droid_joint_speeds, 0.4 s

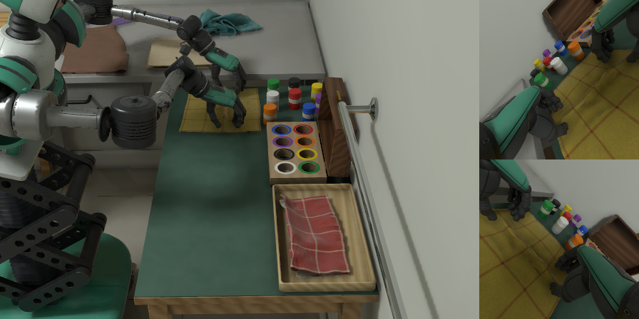R joints 102 8 -96 92 -136 71 -102, 558 130 17, 8 2 -100, 96 26 8, 32, tips 14 26 124, 21 72 125, 4 73 125, -12 73 121, -28 75 109. L joints 49 77 -39 113 65 -49 21, 562 312 17, 7 -3 -100, -96 25 -8, 30, tips 14 -27 124, 21 -72 125, 4 -72 125, -13 -73 121, -28 -75 109. Torso joints 131. Base. Camera 618 -1302 898, -1 82 -58, 100 0 -2

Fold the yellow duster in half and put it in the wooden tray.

[0.00, -0.02, 0.03, -0.04, 0.17, 0.05, -0.09, 0.62, 0.001, -0.004, 0.001, 0.000, 0.000, 0.000, 0.000, 0.000, 0.000, 0.000, 0.000, 0.000, 0.000, 0.000, 0.000, 0.12, -0.02, -0.08, 0.00, 0.07, -0.18, -0.02, 0.63, -0.001, 0.005, -0.001, 0.000, 0.000, 0.000, 0.000, 0.000, 0.000, 0.000, 0.000, 0.000, 0.000, 0.000, 0.000, 0.004, 0.000, 0.000, 0.000]
